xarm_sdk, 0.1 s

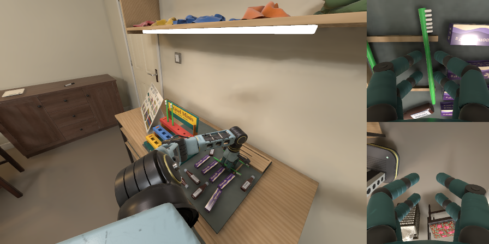R 365 -527 316, 1 -2 -100, 28 -96 2, 24, tips 19 -20 131, 19 20 131, -19 20 131, -19 -20 131. L 479 444 29, 0 0 -100, -94 -33 0, 17, tips 19 17 131, 19 -16 131, -19 -16 131, -19 17 131. Base. Head 70 34. Camera 83 83 647, 28 78 -56, 94 -34 0
right.set_servo_cartesian([364.6, -526.7, 315.9, 178.9, -0.4, 16.0])
right.set_gripper_position(182)
right.move_thumb(18.7, -20.0, 130.7)
right.move_index(18.6, 20.1, 131.2)
right.move_middle(-18.6, 19.9, 130.9)
right.move_ring(-18.6, -20.3, 130.6)
left.set_servo_cartesian([479.1, 443.6, 29.2, -179.9, 0.0, -70.6])
left.set_gripper_position(128)
left.move_thumb(18.7, 16.7, 131.0)
left.move_index(18.6, -16.3, 131.0)
left.move_middle(-18.6, -16.2, 131.0)
left.move_ring(-18.6, 16.8, 131.0)
base.move(0.0, 0.0, 0.0)
head.move(70.2, 34.1)

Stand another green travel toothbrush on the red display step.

right.set_gripper_position(184)
right.move_index(18.6, 20.2, 131.1)
right.move_ring(-18.6, -20.9, 130.6)
left.set_servo_cartesian([478.8, 443.5, 29.3, -179.9, 0.0, -70.6])
left.set_gripper_position(115)
left.move_thumb(18.7, 14.1, 131.0)
left.move_index(18.6, -13.8, 131.0)
left.move_middle(-18.6, -14.4, 131.0)
left.move_ring(-18.6, 14.1, 131.1)
